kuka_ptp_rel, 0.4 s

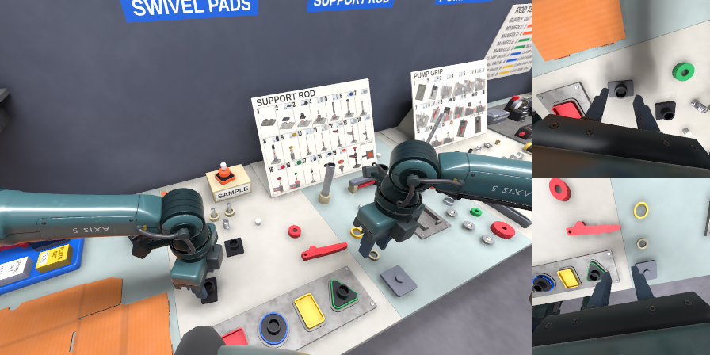R joints 72 76 -83 128 -100 85 -138, 338 -300 107, -1 0 -100, 19 -98 0, 35. L joints 85 23 -106 108 -101 74 -22, 377 47 51, 1 0 -100, 94 -34 1, 44. Torso joints 380. Base. Camera 112 -20 536, 74 -18 -65, -23 -97 0

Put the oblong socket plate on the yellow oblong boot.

L: PTP_REL {A1 -2.61, A2 -0.92, A3 -1.65, A4 -2.03, A5 -2.74, A6 -1.99, A7 -0.54}
